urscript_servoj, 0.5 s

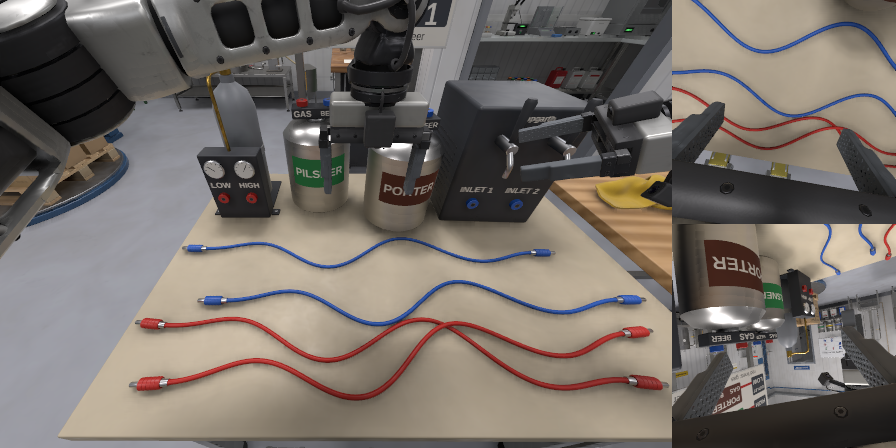R joints -16 111 10 101 -6 48 -86, 467 -282 287, 42 80 -43, -90 43 -8, 106. L joints 107 4 -87 75 -74 98 -107, 436 -44 248, 0 0 -100, 0 -100 0, 110. Torso joints 327. Base. Head 1 42. Camera 124 1 447, 75 1 -67, 1 -100 0
servoj([-0.2746, 1.9383, 0.1709, 1.7622, -0.1056, 0.8417, -1.5047]) # right
rq_move(9) # right
servoj([1.8751, 0.0648, -1.5230, 1.3100, -1.2929, 1.7111, -1.8693]) # left
rq_move(0) # left
set_torso([0.327])
set_base([0.000, 0.000, 0.0000])
set_head([0.0108, 0.7289])

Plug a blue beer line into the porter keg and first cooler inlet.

servoj([0.0218, 1.6810, -0.2747, 1.7260, -0.1178, 1.0324, -1.8260]) # right
rq_move(116) # right
servoj([1.8514, 0.2199, -1.5605, 1.4418, -1.3303, 1.6852, -1.8043]) # left
rq_move(39) # left
set_torso([0.323])
set_base([0.000, 0.000, -0.0001])
set_head([0.0088, 0.7278])
